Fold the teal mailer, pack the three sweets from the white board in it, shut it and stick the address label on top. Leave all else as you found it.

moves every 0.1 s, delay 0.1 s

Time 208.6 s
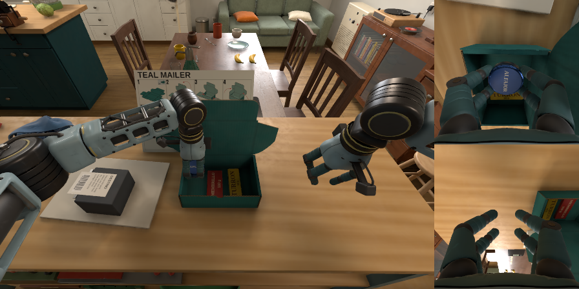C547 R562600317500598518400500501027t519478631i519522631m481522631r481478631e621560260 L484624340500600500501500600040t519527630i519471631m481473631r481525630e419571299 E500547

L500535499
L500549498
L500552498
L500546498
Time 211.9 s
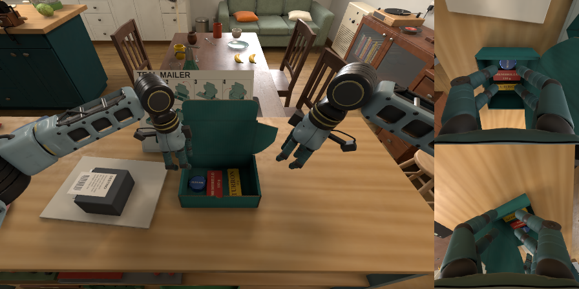C547 R545602335476597507463497407027t519478631i519522631m481522631r481478631e610564277 L472609339519598500501499600015t518517628i519486628m481485628r481515628e402567291 E500547

R477502521504458503500 L477475508t500505503i500492503m500493503r500508503
L489486505
L496494501m500487505
hold
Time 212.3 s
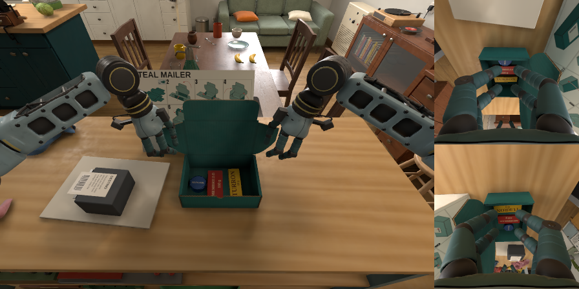C547 R539603340473596500498499400027t519478631i519522631m481522631r481478631e604565283 L466603341527596500501500600021t518520631i519482630m481482630r481518630e399566288 E500547

R500499499
Lr500501500
hold
hold
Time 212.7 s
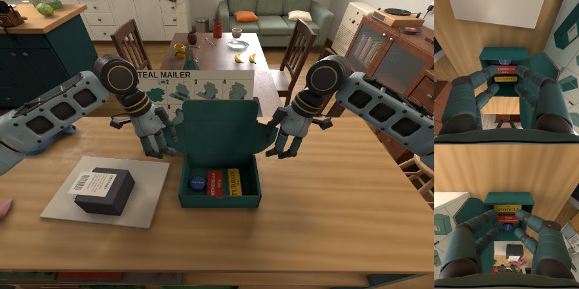C547 R539603340472596500499500400027t519478631i519522631m481522631r481478631e604566284 L466603341527596500501500600027t518522631i519478631m481478631r481522631e398566288 E500547

hold
L501500499
hold
L501500499
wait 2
R500497499e499494502 L500497498
R500491498e499488501 L500491498e501491501
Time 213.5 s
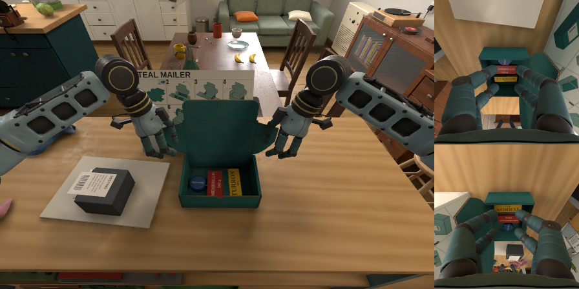C547 R539603340472596501499500400027t519478631i519522631m481522631r481478631e604565284 L466603341527596500501500600027t518522631i519478631m481478631r481522631e398566288 E500547

R500482499e499480501 L500482499e501481501
R500472498e499473501 L500472499e501472501
R500466499e498469502 L500465499e501468501
R500463498e498467502 L500463499e501467501
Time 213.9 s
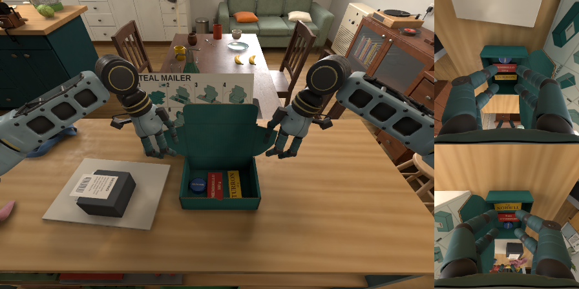C547 R539603340472596501499500400027t519478631i519522631m481522631r481478631e604565283 L466603341527596500501500600027t518522631i519478631m481478631r481522631e398566288 E500547

R500464499e498467502 L500464499e501467501
R500467499e498468502 L500467499e501469501
R500473499e499471501 L500473499e501472500
R500482499e499479501 Le501480500
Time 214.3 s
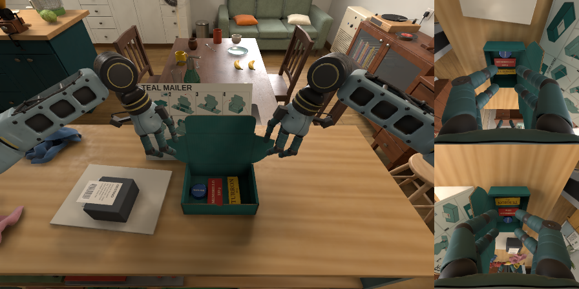C547 R539602340472596501499500400027t519478631i519522631m481522631r481478631e604563284 L466601341527596500501500600027t518522631i519478631m481478631r481522631e398564288 E500547

L500491498
hold
hold
hold
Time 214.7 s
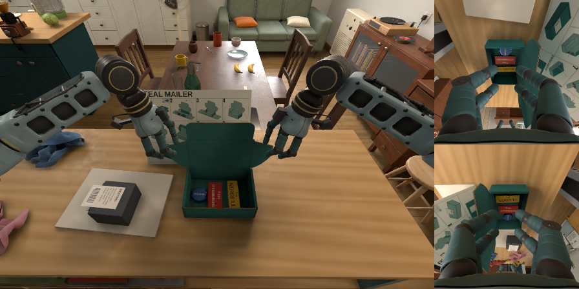C547 R539603340472596501499500400027t519478631i519522631m481522631r481478631e604565284 L466603341527596500501500600027t518522631i519478631m481478631r481522631e398566288 E500547

R502501522 L496501522500499500500
R503505543 L493505543501498500500
R500519552500499499500 L495519552
R496534546t500506500i500495500m500495500r500506500 L500534547501498500500t500494500i500504500m500505500r500496500
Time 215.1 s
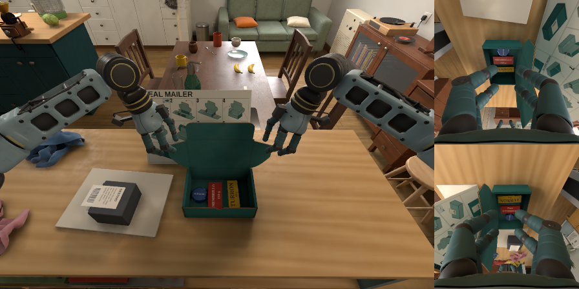C547 R540604348472596500499500400027t519478631i519522631m481522631r481478631e598565289 L465604349527596500500500600028t518522631i519478631m481478631r481522631e403566292 E500547

R495544529 L502544530
R497545514t500506500i500495500m500495500 L502545514t500494500i500504500m500505500r500496500
R499536503t500506500i500495500m500495500r500506500 L501536503t500494500i500504500m500505500r500496500
R500525499t500506500i500495500m500495500r500506500 L501525498t500494500i500504500m500505500r500496500
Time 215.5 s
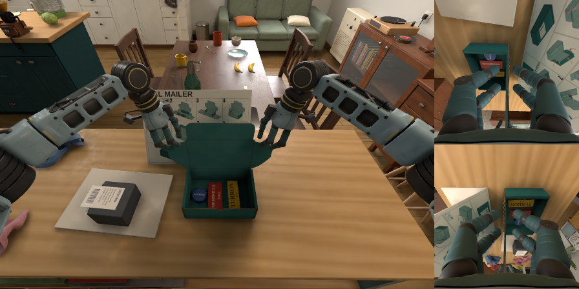C547 R538616357473596499500499400017t519484631i519517631m481517631r481484631e592569290 L466616358528596500499500600018t518516631i519482631m481483631r481518631e408570293 E500547

R500514499t500506500i500495500m500495500r500506500 Lt500494500i500504500m500505500r500496500
Rt500506500i500495500m500495500r500506500 L500507499t500494500i500504500m500505500r500496500
R500502499t500506500i500495500m500495500r500506500 Lt500494500i500504500m500505500r500496500
Rt500505500i500495500m500495500r500506500 Lt500495499i500504500m500505500r500496500
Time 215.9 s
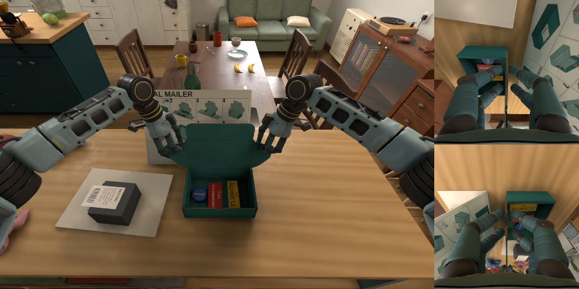C547 R538621357473596500500500400004t519492631i519511631m481512631r481490631e592571291 L466621358527596501499500600006t518509632i519486631m481489631r481514631e409572293 E500547

Rt500501500i500495500m500495500 Lt500499499i500504500m500505500r500496500
Rt500507496i500490495m500490495r500510495 Li500504500m500500499r500496500
R500500498500502500500t500519488i500472483m500473483r500527482 L500499498500498500500i500504500m500500499r500496500
R500500497500505500500t500529479i500460467m500461468r500540465 L500499497500495500500i500505500r500496500
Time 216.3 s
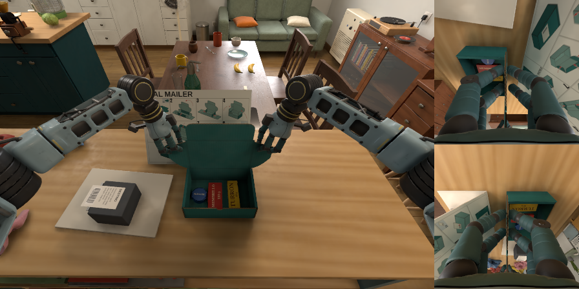C547 R539621357473596500500500400000t519494631i519509631m481508631r481494631e592571291 L466621358527596501499499600001t518507631i519490631m481491631r481510631e408572293 E500547

R499499494500515500500t500530478i500458463m500459464r500541462e508498495 L501499494500485500500i500499500r500496500e493499496
R498498490500525501500 L502499490500475500500t500494497i500508496m500509496r500492496e488499493
R497498487500533501500 L503499486500467499500t500482490i500526484m500527485r500475485
R497499485500537501500 L504499485500463499500t500472481i500539469m500540469r500463470
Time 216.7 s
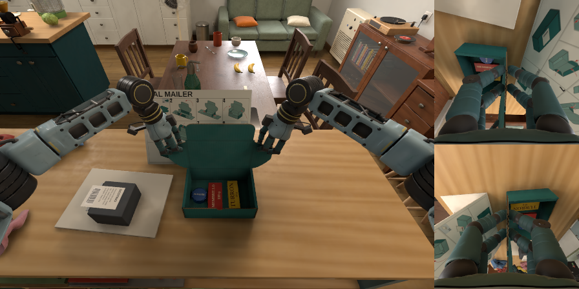C547 R538622356473596504488500401000t519496630i519508631m481507630r481495630e595571289 L466621357527596504487499599000t518508631i519491631m481490631r481507631e406572292 E500547

R495499485501538501500r500540463 L506499485501462499500t500470478i500541464m500542463r500461465
R493500485501539501500 L507500486501461499500i500540465m500541464
R492500486501539501500 L508500486501461499500r500462466
R491500486501539501500 L509500486501461499500
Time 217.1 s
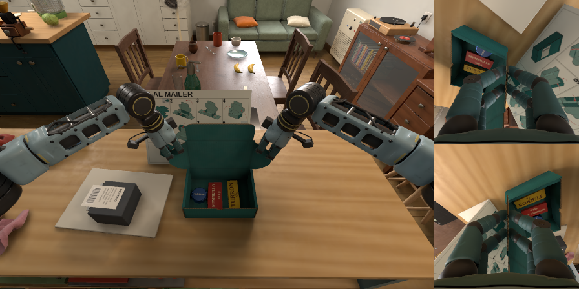C547 R537621353476596515450501413000t519496630i519508630m481507630r481495630e600571286 L467621353523596515449499586000t518506630i519494630m481492630r481505630e402572289 E500547

R489500487502539501500 L510500487502461498500
R488500488503539501500 L512500488502461498500
R487500488503539502500 L513500489503461498500
R487500489503539502500 L513500489503461498500
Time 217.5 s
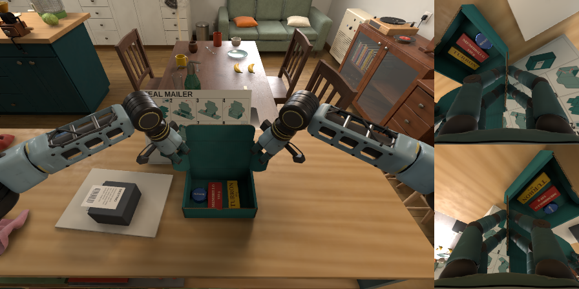C547 R535622349484596525419502441000t519496630i519508630m481507630r481495630e601572284 L470622350516595525419498558000t518506630i519494630m481493630r481505630e401574288 E500547

R486501489504538503500e490505506 L514501489505461497500
R486502489506538503500e488506507 L514502490506462497500
R485503489507538504500e486507507 L514503490507462496500e516508507
R486503489509537504500 L514504489509464496500
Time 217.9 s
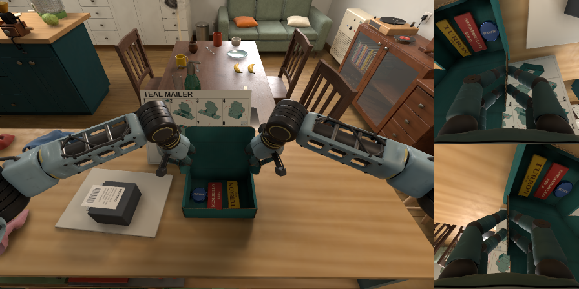C547 R531622346494594533402502478000t519496630i519508630m481507630r481495630e598574286 L473622347506594534402499520000t518506630i519494630m481493630r481505630e404576289 E500547

R488508484515530504500 L511509482517472496500
R491513477523521504500 L507515475525482497500
R495519471530511503500 L503522469533492498500
R497524467535504502500 L501527467537498499500
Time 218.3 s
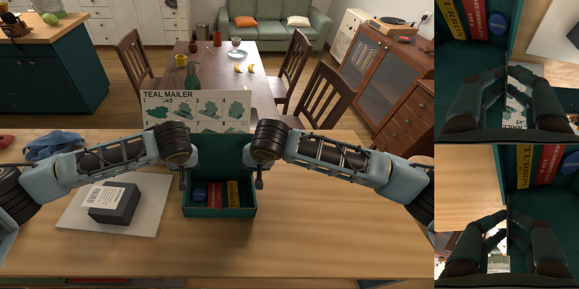C547 R528625342505587549401498515000t519496630i519508630m481507630r481495630e596580285 L476625342496586551401503486000t518506629i519494630m481493630r481505630e406582288 E500547

R499529468537500500500 L500532468538502500500t500472480
R500532470538497499500 L500535471538503501500
R500535473538496498500 L499536475537504502500e502529480
R500535476537495497500 L499534478534504503500
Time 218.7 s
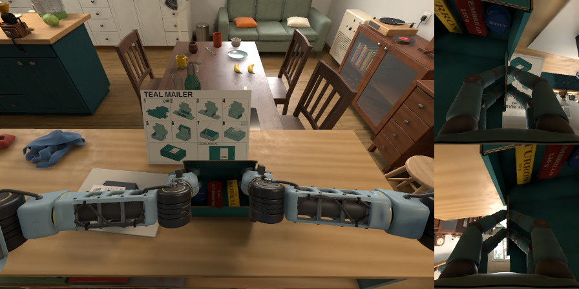C547 R528634334506561579401492514000t519496630i519508630m481507630r481495630e599589278 L476634334496559580401509489000t518506629i519494630m481493630r481505630e403591281 E500547

R499526481527496498500t500528480i500459463 L500524484525503502500
L500514490
hold
L501501497502501501500
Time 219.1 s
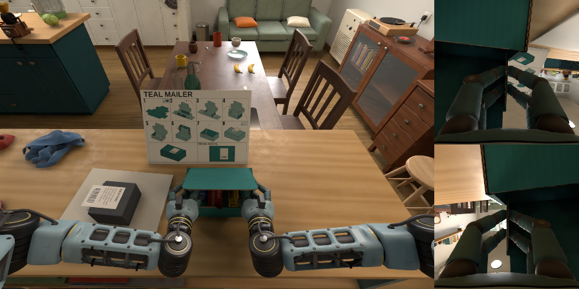C547 R528640329504538592401491508000t519496630i519508630m481507630r481495630e597594274 L476640330498538593401509494000t518506629i519494630m481493630r481505630e405595278 E500547

R499501498501500499500 L501500498
hold
hold
hold
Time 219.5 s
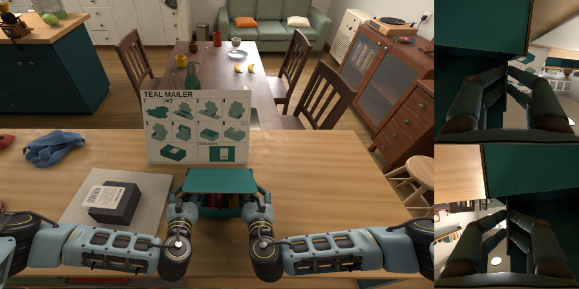C547 R528641329504536593401491508000t519496630i519508630m481507630r481495630e597595273 L476641329498536593401509495000t518506629i519494630m481493630r481505630e405596278 E500547

hold
Le498512487
Re499498504 Lr500461464e496522472
L501499499e496531459
Le499533452
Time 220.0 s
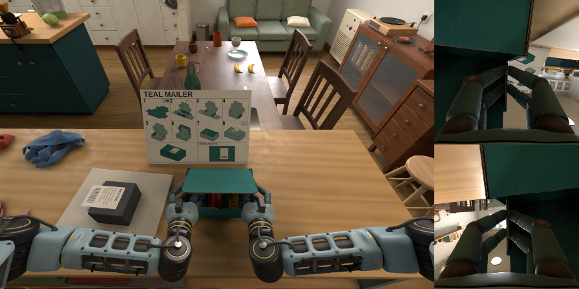C547 R528641328504536593401491508000t519496630i519508630m481507630r481495630e597595274 L476641329498536593401509495000t518506629i519494630m481493630r481505630e404600272 E500547

Le503533448
Le507532446
Le512531444
Le518529442
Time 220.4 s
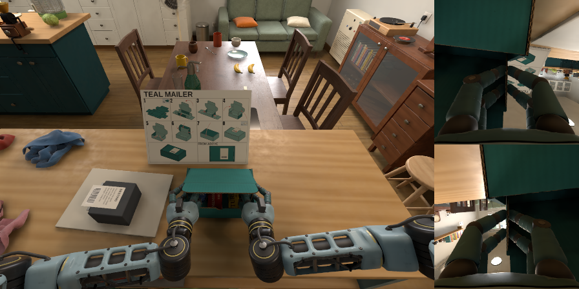C547 R528641328504536593401491508000t519496630i519508630m481507630r481495630e597595274 L476641330498537593401510495000t518506629i519494630m481494630r481505630e405610256 E500547

L500500499e524527441
Le530524440
Le536520439
L499500498501501502500t500483491i500525484m500525484r500474483e534514447
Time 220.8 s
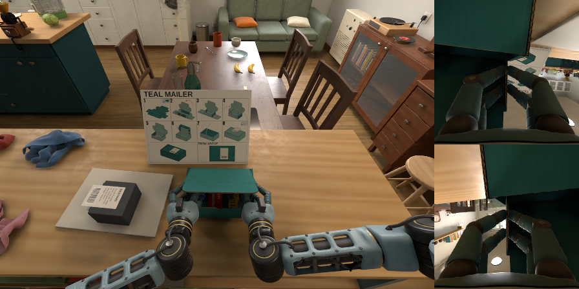C547 R528641329504536593401491508000t519496630i519508630m481507630r481495631e597594274 L476640330499536593401510495000t518506629i519494630m481494630r481506630e410616243 E500547

L497501498501502503500t500498499i500503499m500503499r500497499e523508464
L497499495501503505500t500502500i500498500m500498500r500502500
L496494490501503505500t500504500i500496500m500496500r500503500
L495487481t500509500i500491500m500491500r500509500
